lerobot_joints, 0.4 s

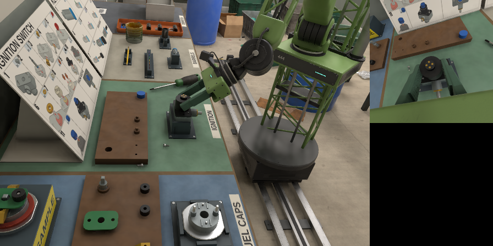R joints -11 44 103 -97 37 -44, 997 32 82, 61 -50 -62, -63 -77 0, 44. Torso joints 592. Base. Camera 1558 520 559, -62 -51 -59, -69 71 11
{"j1.pos": -10.9, "j2.pos": 43.7, "j3.pos": 102.6, "j4.pos": -97.2, "j5.pos": 37.5, "j6.pos": -44.2, "grip.pos": 42, "t1.pos": 591.6, "forward.pos": 0.0, "left.pos": 0.0, "turn_left.pos": 0.0}

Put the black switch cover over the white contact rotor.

{"j1.pos": -10.8, "j2.pos": 43.6, "j3.pos": 102.4, "j4.pos": -96.2, "j5.pos": 36.8, "j6.pos": -45.2, "grip.pos": 57, "t1.pos": 591.5, "forward.pos": 0.0, "left.pos": 0.1, "turn_left.pos": 0.0}
